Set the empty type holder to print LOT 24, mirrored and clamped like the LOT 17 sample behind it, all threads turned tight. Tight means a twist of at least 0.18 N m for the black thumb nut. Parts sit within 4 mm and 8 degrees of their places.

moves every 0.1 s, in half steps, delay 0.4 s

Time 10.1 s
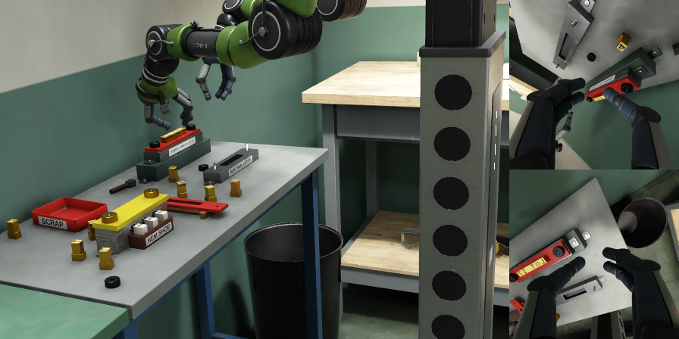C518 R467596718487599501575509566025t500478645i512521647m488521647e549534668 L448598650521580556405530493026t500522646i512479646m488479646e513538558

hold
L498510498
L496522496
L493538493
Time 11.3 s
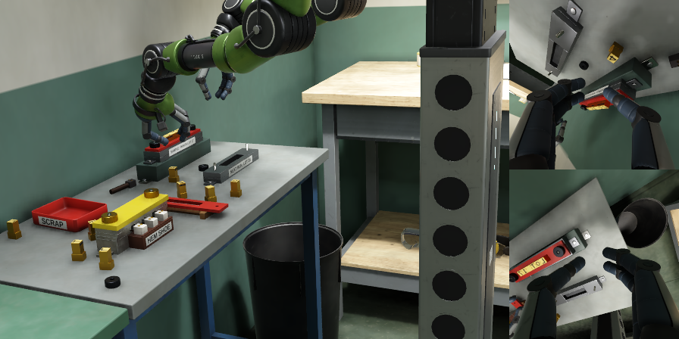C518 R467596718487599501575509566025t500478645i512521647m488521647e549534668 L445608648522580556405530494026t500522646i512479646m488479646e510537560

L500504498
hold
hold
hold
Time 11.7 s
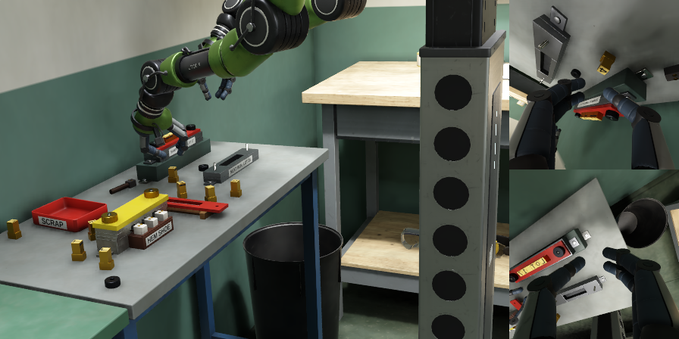C518 R467596718487599501575509566025t500478645i512521647m488521647e549534668 L443616648522580556405530495026t500522646i512479646m488479646e508536562

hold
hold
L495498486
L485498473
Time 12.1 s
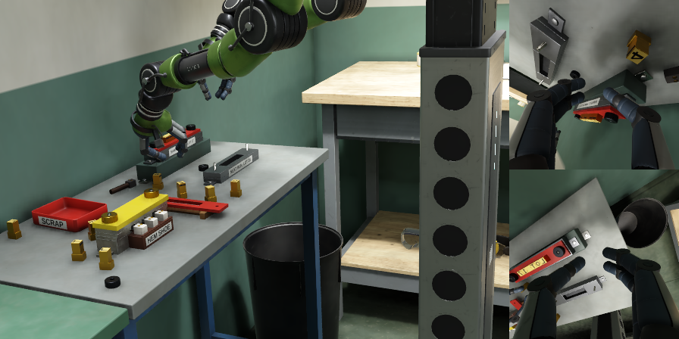C518 R467596718487599501575509566025t500478645i512521647m488521647e549534668 L443616648522580556405530495026t500522646i512479646m488479646e507536562

L476500458
L467500447
L464500439
L462498437
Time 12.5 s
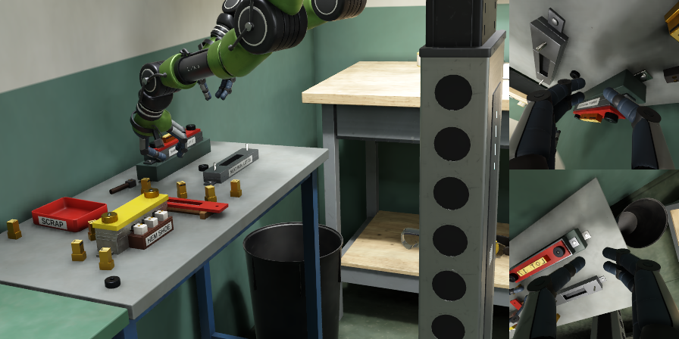C518 R467596718487599501575509566025t500478645i512521647m488521647e549534668 L443616647522580556405530495026t500522646i512479646m488479646e507536562

L464498441
L469498447
L476500458
L485500471
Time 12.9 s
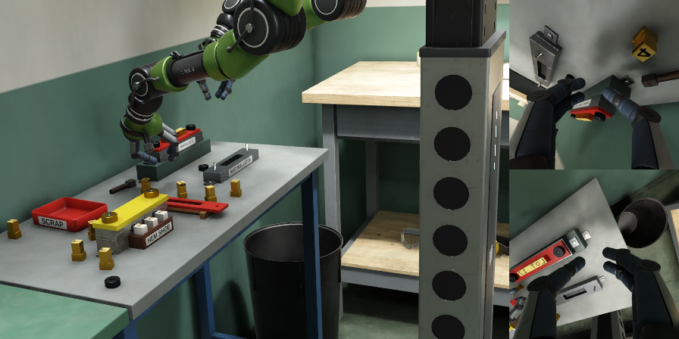C518 R467596718487599501575509566025t500478645i512521647m488521647e549534668 L438616640522580556405530495026t500522646i512479646m488479646e506536560

L493498485
L497498492
hold
hold
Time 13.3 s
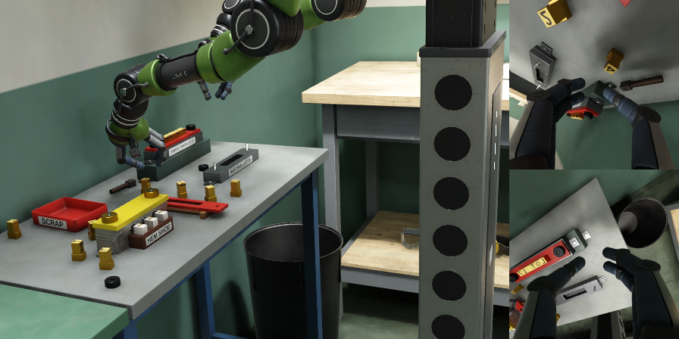C518 R467596718487599501575509566025t500478645i512521647m488521647e549534668 L432616631522580556405530495026t500522646i512479646m488479646e505536557

hold
L499496494
L495494490
L493492489500498500500
L493492489
hold
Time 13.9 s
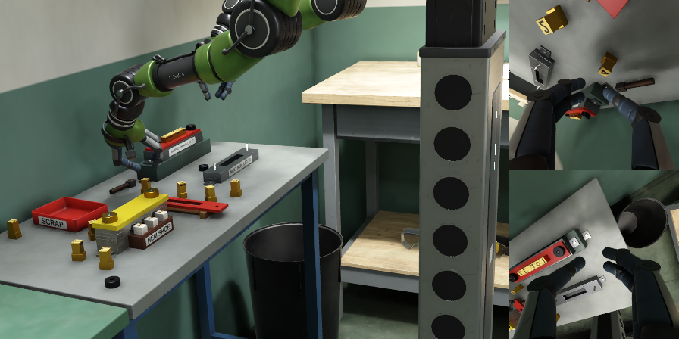C518 R467596718487599501575509566025t500478645i512521647m488521647e549534668 L431616629522580556405530495026t500522646i512479646m488479646e505536557

hold
hold
hold
L502518498502498502500
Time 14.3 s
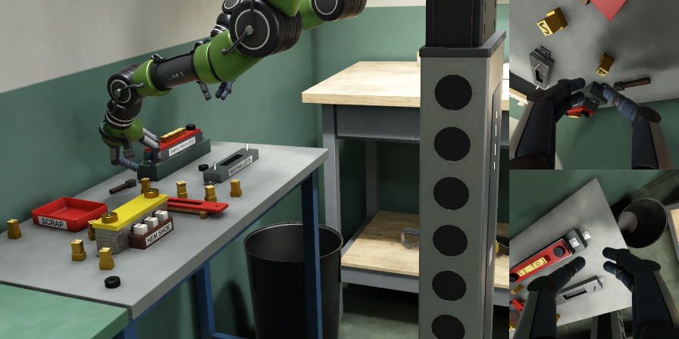C518 R467596718487599501575509566025t500478645i512521647m488521647e549534668 L430615628522580556405530495026t500522646i512479646m488479646e505536556

L502538498
L502548498t500496499i500502500m500502500
L502542498t500497500
L500530498t500495500i500504500m500504500
L502522498t500496500i500504500m500504500
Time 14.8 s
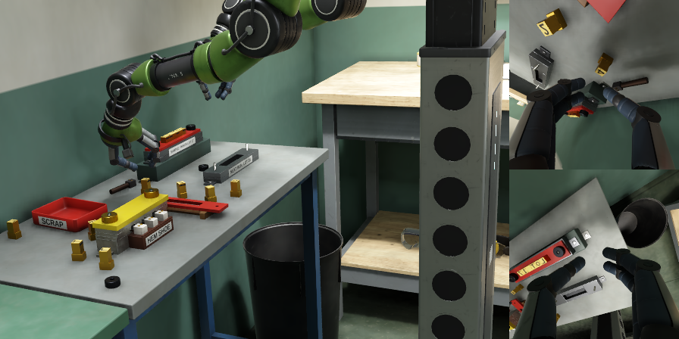C518 R467596718487599501575509566025t500478645i512521647m488521647e549534668 L430616627522580556405530494026t500522646i512479646m488479646e505536556

Lt500495500i500504500m500504500
Lt500495500i500504500m500504500
Lt500496500i500504500m500504500
Lt500498500i500504500m500504500
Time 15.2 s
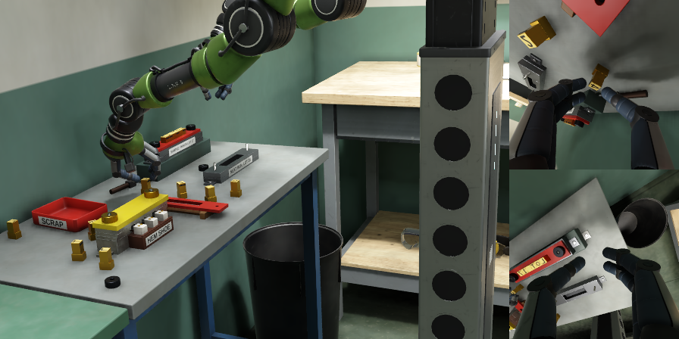C518 R467596718487599501575509566025t500478645i512521647m488521647e549534668 L430623627521580557405529494021t500519645i512481646m488481646e502535558

Lt500501500i500499500m500504500
Lm500504500
Lm500504501
Lm500504500
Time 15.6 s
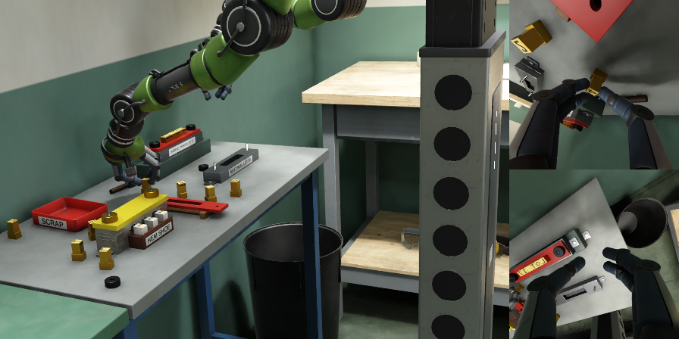C518 R467596718487599501575509566025t500478645i512521647m488521647e549534668 L430625627521580557405529494011t500514646i512485646m488486646e501535558

Lm500505500
Lt500498499i500502499m500502499
Lt500494498i500504499m500503498
Lt500495498
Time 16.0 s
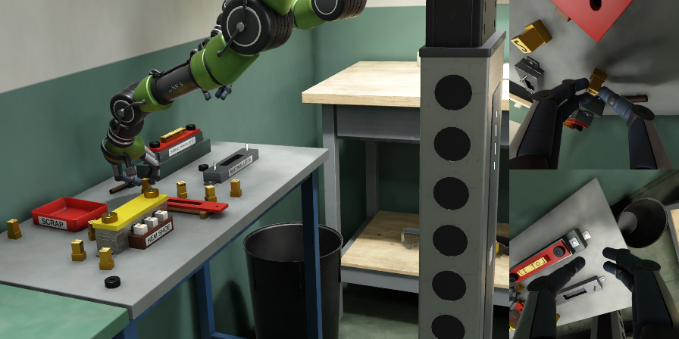C518 R467596718487599501575509566025t500478645i512521647m488521647e549534668 L430625627521580557405529494010t500515646i512484647m488490647e501535558

Lm500501499
Li500504499m500501500
Lt500496499i500505499
Li500506498m500502499
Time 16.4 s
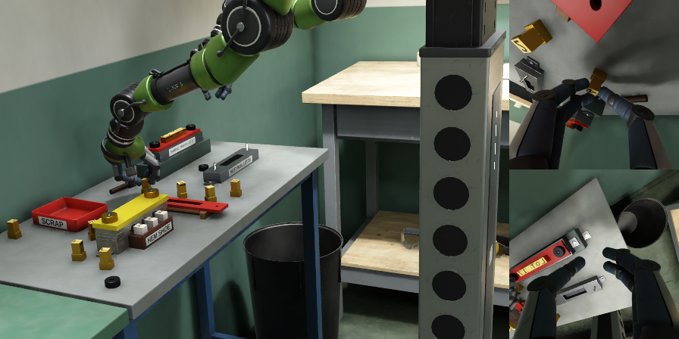C518 R467596718487599501575509566025t500478645i512521647m488521647e549534668 L430625627521580557405529494007t500513645i512485646m488494646e501535558

hold
Lt500495498m500502499
hold
hold
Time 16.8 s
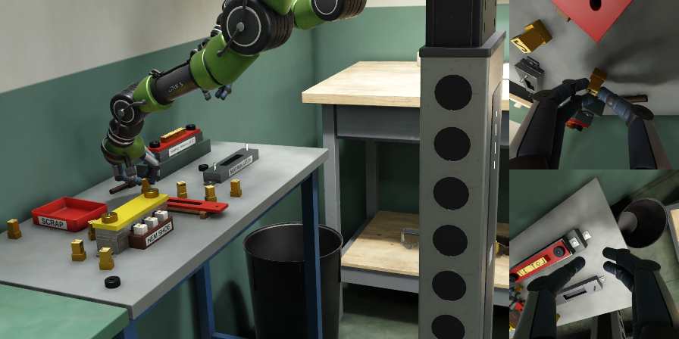C518 R467596718487599501575509566025t500478645i512521647m488521647e549534668 L430625627521580557405529494005t500512645i512485646m488494646e501535558

L526470516499500506500i500506498
L551444533499502512500t500494498
L583434552498504520500
L605442564498504524500i500507498m500502500
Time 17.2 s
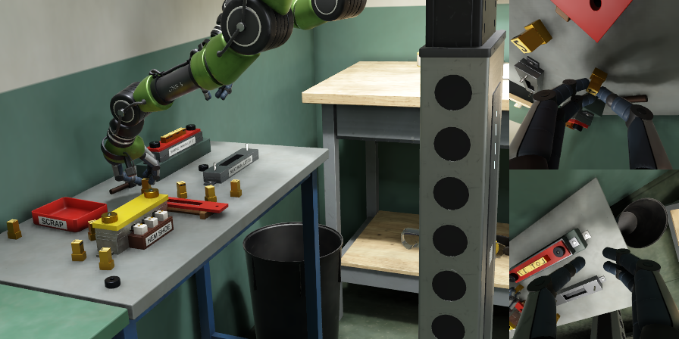C518 R467596718487599501575509566025t500478645i512521647m488521647e549534668 L430625627521580557405529494005t500512645i512485646m488495645e501535558

L619456573500506524500t500493497i500508497
L624468577502510518500m500503499
L624480579503514510500
L624492577502516504500
